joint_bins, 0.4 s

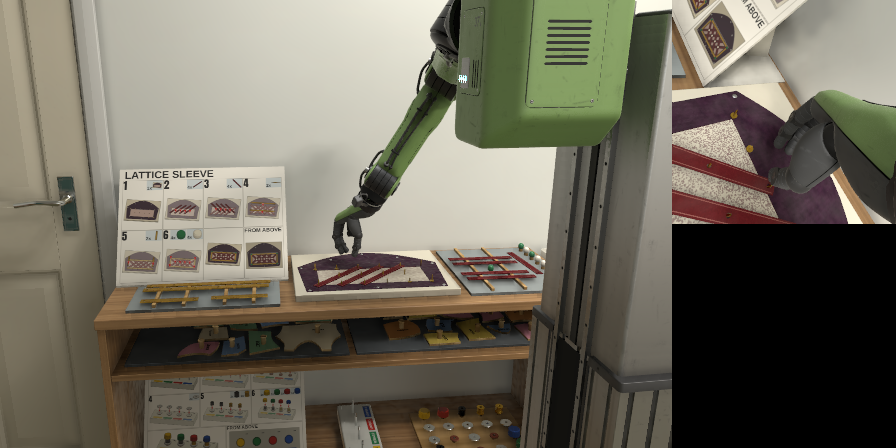R joints -57 70 79 -22 117, 183 -647 68, -2 0 -100, 55 -83 -1, 24, tips 15 27 124, 24 66 125, 7 67 125, -10 40 66. Torso joints 892. Base. Camera 423 784 548, -14 -95 -27, -99 14 0

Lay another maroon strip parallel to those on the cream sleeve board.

111 128 100 150 165 65 128 128 128 128 128 128 128 128 128 128 128 128 128 128 128 128
